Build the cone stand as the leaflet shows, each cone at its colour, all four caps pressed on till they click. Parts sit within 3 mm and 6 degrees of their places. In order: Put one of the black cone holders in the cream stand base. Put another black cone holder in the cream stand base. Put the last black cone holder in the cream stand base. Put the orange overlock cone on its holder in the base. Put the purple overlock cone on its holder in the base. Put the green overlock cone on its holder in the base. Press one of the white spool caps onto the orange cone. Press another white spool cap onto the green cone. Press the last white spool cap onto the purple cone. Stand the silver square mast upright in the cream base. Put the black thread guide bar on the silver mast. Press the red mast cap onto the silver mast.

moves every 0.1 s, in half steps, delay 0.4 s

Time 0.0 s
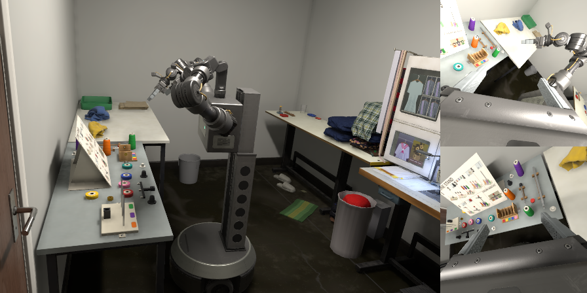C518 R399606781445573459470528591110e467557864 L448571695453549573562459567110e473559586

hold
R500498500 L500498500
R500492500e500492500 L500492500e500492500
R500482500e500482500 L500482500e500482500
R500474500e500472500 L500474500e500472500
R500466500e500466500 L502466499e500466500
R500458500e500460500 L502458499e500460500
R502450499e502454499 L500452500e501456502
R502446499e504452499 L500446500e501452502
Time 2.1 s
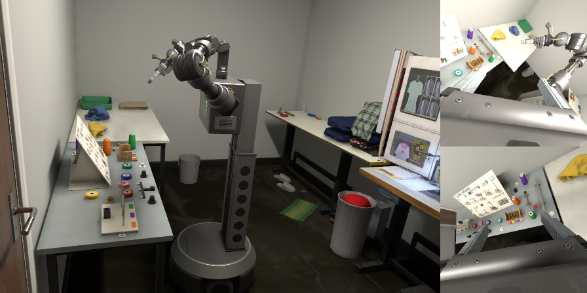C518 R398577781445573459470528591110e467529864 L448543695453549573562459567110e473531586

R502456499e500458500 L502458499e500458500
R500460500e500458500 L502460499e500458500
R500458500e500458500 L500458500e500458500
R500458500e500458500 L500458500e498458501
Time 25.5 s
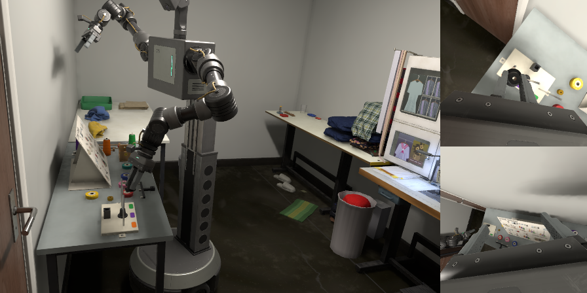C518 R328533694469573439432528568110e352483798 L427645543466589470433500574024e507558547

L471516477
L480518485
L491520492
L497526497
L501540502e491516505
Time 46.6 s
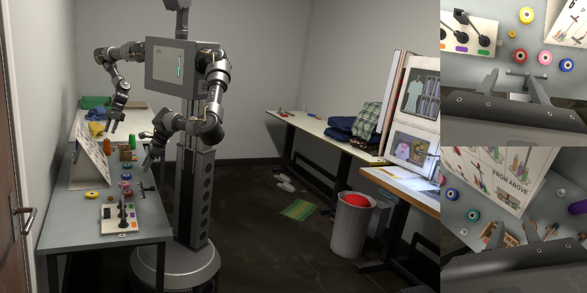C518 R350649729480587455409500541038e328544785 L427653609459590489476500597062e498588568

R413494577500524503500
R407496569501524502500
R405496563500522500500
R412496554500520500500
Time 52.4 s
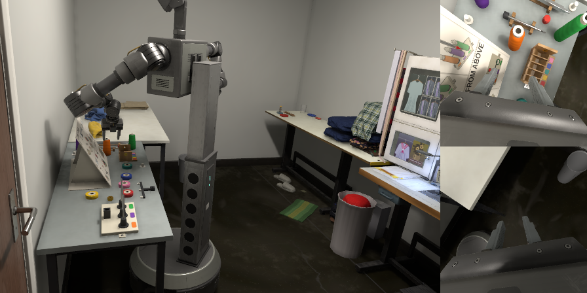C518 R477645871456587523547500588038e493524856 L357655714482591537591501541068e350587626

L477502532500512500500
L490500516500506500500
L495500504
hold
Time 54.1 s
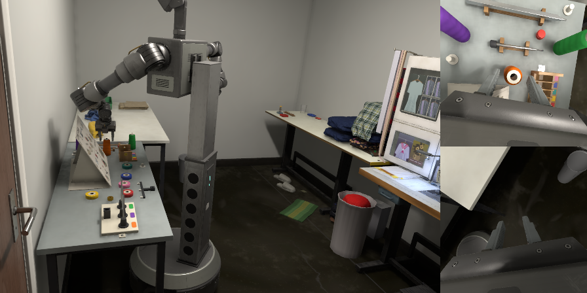C518 R477645871456587523547500588038e493524856 L345665735492592538598500521058e348587647

hold
L499500498500500500478
hold
hold
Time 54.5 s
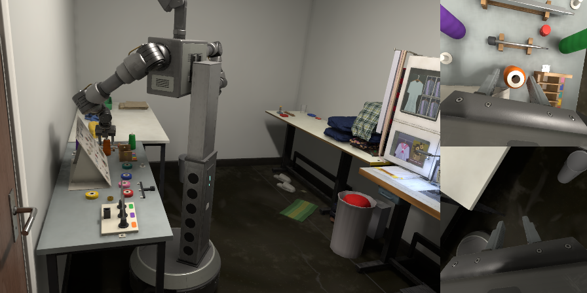C518 R477645871456587523547500588038e493524856 L345671735492592538598500521058e350589648

hold
hold
hold
hold
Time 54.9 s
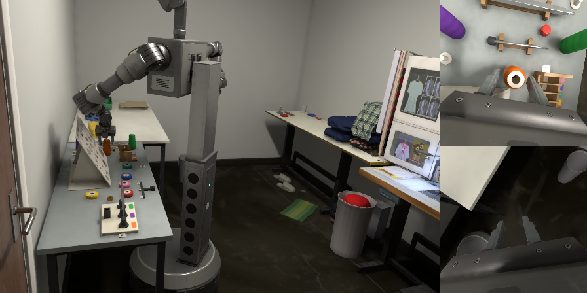C518 R477645871456587523547500588038e493524856 L345671735492592538598500521058e350589648

hold
L502474499
L502446496503500500500
L512428477513500503500
L524430454522500505500
L539444428531500506500
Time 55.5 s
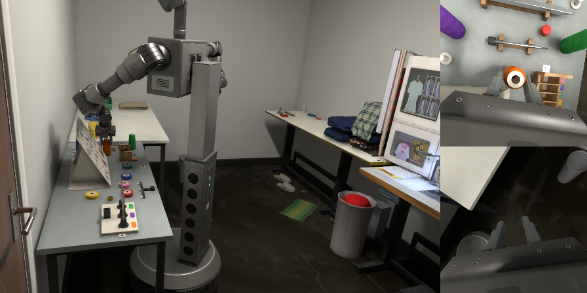C518 R477645871456587523547500588038e493524856 L345671735492592538598500521040e350589648

L548458414535502508500
L552468405538500508500
L549468405538500508500
L546468402535498508500
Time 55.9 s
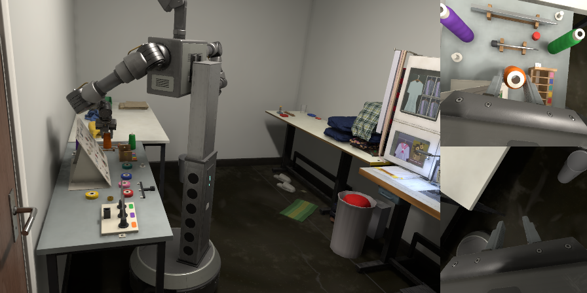C518 R477645871456587523547500588038e493524856 L348657729489587547598500521040e348586637

L542466400530496509500
L535466395526496507500
L530468398522496505500
L522474407517494504500
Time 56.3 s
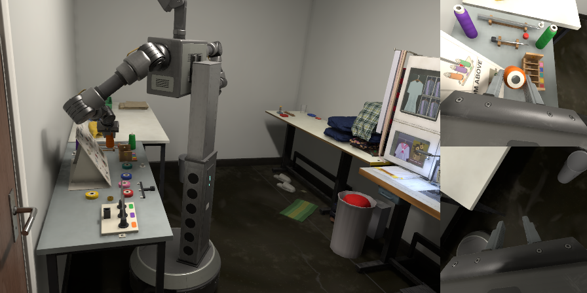C518 R477645871456587523547500588038e493524856 L357650710486572567598500521040e359588603

L516478422514494504500
L510488455
L503496485
hold
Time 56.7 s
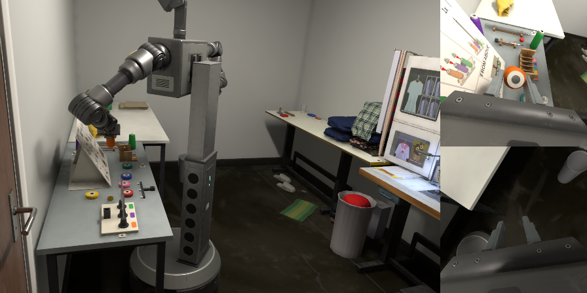C518 R477645871456587523547500588038e493524856 L364643689481559578597500524040e376581577

hold
hold
B500500503
B500500511
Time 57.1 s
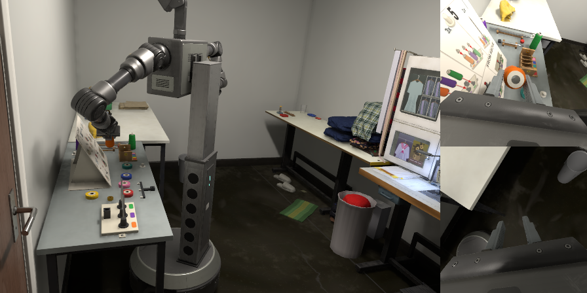C518 R477645871456587523547500588038e493524856 L366641681479555580597500526040e382574569

B500500523
R497500500 L500500497 B500500536
B500500547
R496498498 B500500557
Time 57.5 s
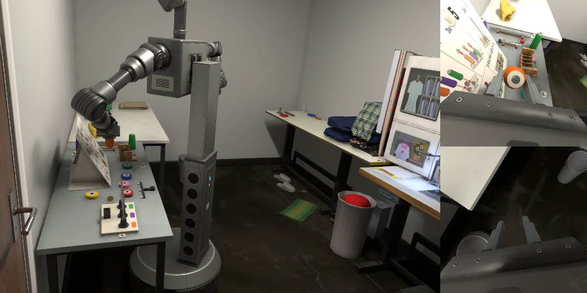C518 R476645871456587523547500589038e493524856 L366641681478556580597500526040e383574569

B500500564
B500500570
R500500500 L502498499500498500500 B500500574
B500500576
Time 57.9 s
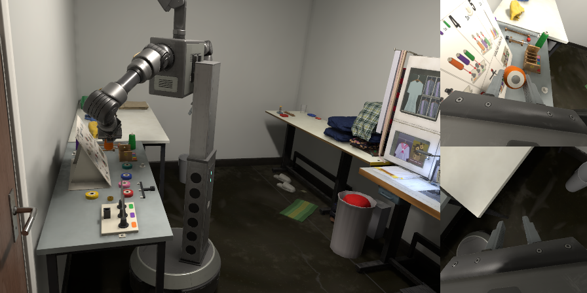C518 R455645871453587517536500593038e477524858 L369641669469556577593500538040e396574561

R499500498 B500500575
L500500500 B500500573
R500500500 B500500568
L500500500 B500500561
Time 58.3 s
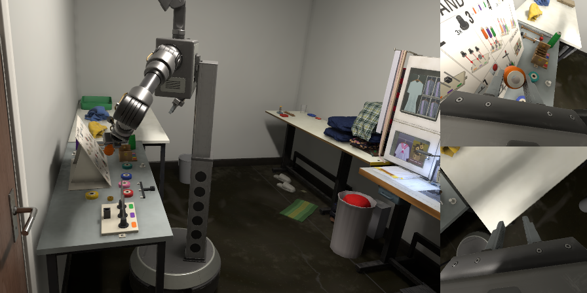C518 R417645866451587507515500599038e443524858 L377641649452556568582500557040e427574550

R501500502 B500500553
B500500544
B500500533
R503500503 B500500522
